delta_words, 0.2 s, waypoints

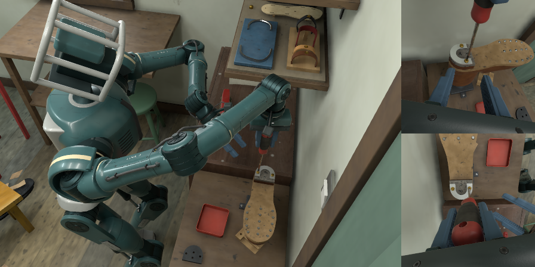R 196 815 670, 0 100 -5, -100 1 2, 33. L 126 905 717, 67 57 -48, -58 -1 -81, 41. Base. Camera 1186, 0 76 65, 100 0 0

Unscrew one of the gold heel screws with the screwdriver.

R down 6 ccw 1 close 33 L right 0 cw 1 B500499500
